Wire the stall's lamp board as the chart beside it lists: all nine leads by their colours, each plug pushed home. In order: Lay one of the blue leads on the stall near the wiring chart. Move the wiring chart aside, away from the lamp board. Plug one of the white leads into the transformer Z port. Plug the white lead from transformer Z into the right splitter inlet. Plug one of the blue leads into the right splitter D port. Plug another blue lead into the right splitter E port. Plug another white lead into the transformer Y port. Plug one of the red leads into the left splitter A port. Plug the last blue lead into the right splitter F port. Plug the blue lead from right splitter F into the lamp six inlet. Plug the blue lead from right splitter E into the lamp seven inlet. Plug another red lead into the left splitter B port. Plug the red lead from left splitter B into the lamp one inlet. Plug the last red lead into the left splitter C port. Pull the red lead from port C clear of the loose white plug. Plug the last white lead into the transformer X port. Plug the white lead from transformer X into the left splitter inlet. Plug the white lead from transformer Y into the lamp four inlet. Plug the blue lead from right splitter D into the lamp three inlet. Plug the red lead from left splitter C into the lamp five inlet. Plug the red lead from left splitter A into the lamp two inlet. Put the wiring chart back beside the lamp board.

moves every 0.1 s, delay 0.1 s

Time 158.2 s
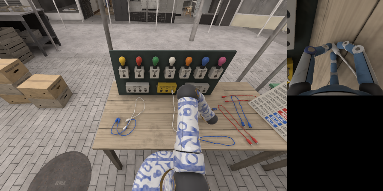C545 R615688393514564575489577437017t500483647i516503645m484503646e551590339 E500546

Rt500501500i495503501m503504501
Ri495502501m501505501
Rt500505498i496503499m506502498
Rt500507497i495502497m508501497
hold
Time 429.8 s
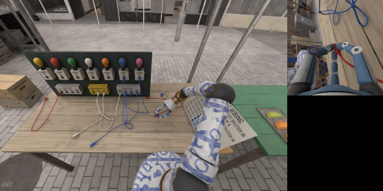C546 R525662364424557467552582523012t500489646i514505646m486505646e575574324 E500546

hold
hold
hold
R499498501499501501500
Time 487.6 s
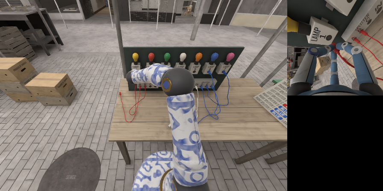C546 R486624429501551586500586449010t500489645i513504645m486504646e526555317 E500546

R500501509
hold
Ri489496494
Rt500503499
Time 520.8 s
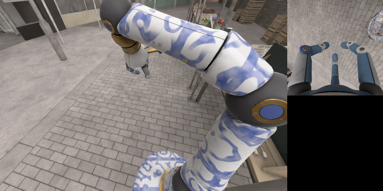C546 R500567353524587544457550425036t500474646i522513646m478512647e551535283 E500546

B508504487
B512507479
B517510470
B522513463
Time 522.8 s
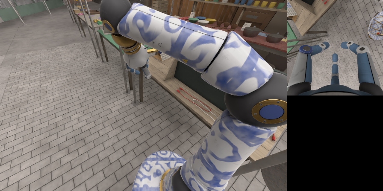C546 R501567353524587544457550425036t500474646i522513646m478512647e551535285 E500546

B545523425
B542522430
B539520436
B535519442
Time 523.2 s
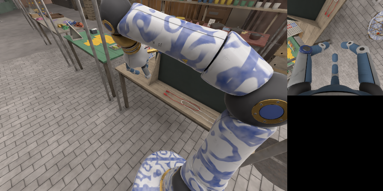C546 R501567353524587544457550425036t500474646i522513646m478512647e551535284 E500546

B531517448
B526515455
B522512463
B517510470
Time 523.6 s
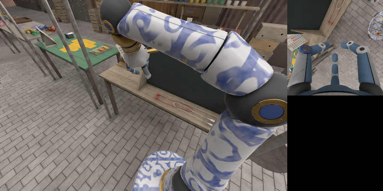C546 R500567353524587544457550425036t500474646i522513646m478512647e551535283 E500546

B513507478
B508504487
B504503494
B504506493
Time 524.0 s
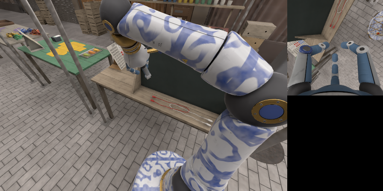C546 R500567353524587544457550425036t500474646i522513646m478512647e551535283 E500546

B508514485
B514524474
B520534463
B526542455
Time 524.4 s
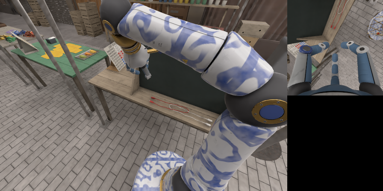C546 R500567353524587544457550425036t500474646i522513646m478512647e549535284 E500546

B530548447
B534553441
B536557438
B537558436
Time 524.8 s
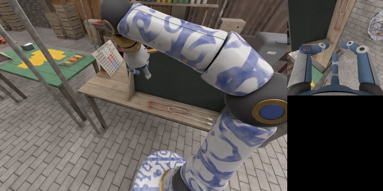C546 R500567353524587544457550425036t500474646i522513646m478512647e549535285 E500546

B537558436
B536556438
B533552443
B529546449
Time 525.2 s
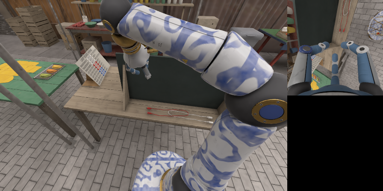C546 R501567353525587544457550425036t500474646i522513646m478512647e550535284 E500546

B525540457
B519532466
B513522477
B507511488
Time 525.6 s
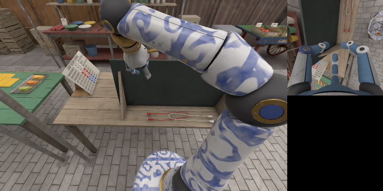C546 R501567352525587544457550425036t500474646i522513646m478512647e551535283 E500546

hold
hold
hold
hold
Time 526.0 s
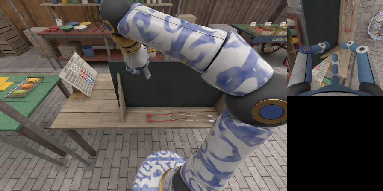C546 R500567353524587544457550425036t500474646i522513646m478512647e551535283 E500546

hold
hold
hold
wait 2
R501501500500498499500
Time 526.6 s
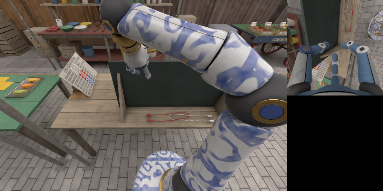C546 R501567353524586544457550425036t500474646i522513646m478512647e551535283 E500546

R502503501499496498500
R503505502498493496500
R504507502497489494500e504501502
R505508502496486493500e506502501
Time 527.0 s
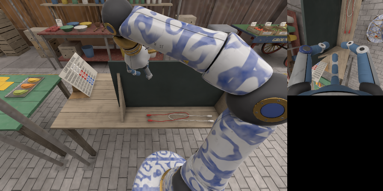C546 R502569353525586544467550420036t500474646i522513646m478512647e553536284 E500546

R506510502495484492500e508502503
R507512503495481490500e510503505
R508513503495477488500e512504505
R509514502494474487500e514505505
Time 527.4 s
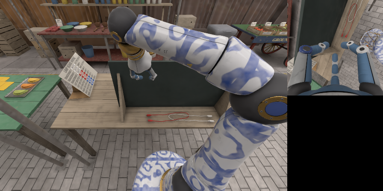C546 R504574354525586544498546411036t500474646i522513646m478512647e557537285 E500546

R510516501493472486500e515506505
R510517501493470485500e516507505
R510518501493467484500e518507505
R510518500493464482500e519508504
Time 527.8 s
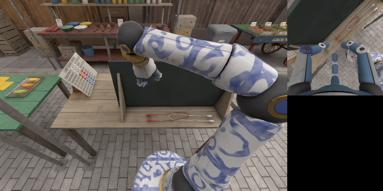C546 R509582355524585546551529419036t500474646i522513646m478512647e564540287 E500546

R511518499492462481500e520509504
R511518498493460480500e522510503
R510518497493458479500e523511502
R510518496494456478500e524512501
